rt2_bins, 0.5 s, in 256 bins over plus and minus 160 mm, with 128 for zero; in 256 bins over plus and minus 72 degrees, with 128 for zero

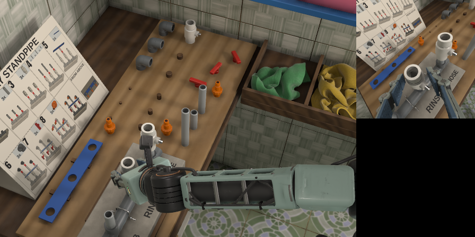R 584 264 183, 67 -24 -71, -33 -94 1, 56. Base. Camera 95 672 1156, 40 -48 -78, -77 -64 0

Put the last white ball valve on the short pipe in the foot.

0 131 121 184 128 128 128 152 128 128 128
